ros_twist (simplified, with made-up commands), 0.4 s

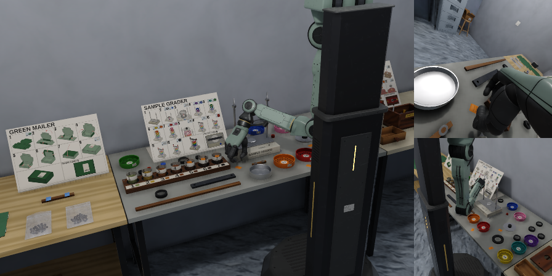R 258 325 43, -1 2 -100, -51 86 3, 17, tips 22 31 129, 23 81 131, 8 52 90, -14 48 80. Base. Camera -1335 847 957, 88 -21 -42, -26 -96 -6

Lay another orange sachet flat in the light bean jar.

twist: {linear: {x: -0.003, y: -0.005, z: -0.080}, angular: {x: 0.00, y: 0.00, z: 0.01}}
gripper: {position: 0.017}
thumb: {thumb_x: 0.000, thumb_y: 0.000, thumb_z: 0.000}
index: {index_x: 0.000, index_y: 0.000, index_z: 0.000}
middle: {middle_x: 0.000, middle_y: 0.000, middle_z: 0.000}
ring: {ring_x: 0.000, ring_y: 0.000, ring_z: 0.000}
cmd_vel: {linear: {x: 0.000, y: 0.000}, angular: {z: 0.000}}
